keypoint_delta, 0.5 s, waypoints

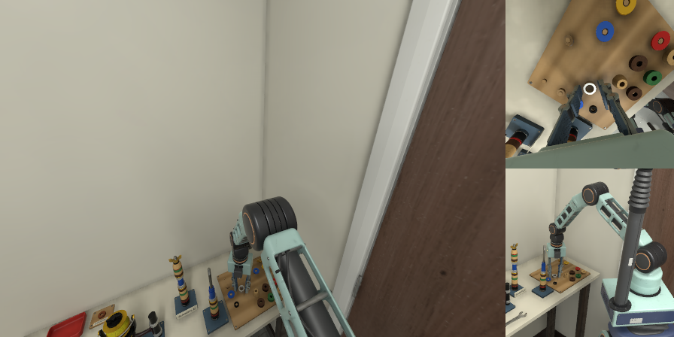R -51 774 500, 0 100 0, 99 0 -16, 38. Base. Camera 799, 0 38 93, 100 0 0

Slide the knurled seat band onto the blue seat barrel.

R500500499521500498479500504 B500500500
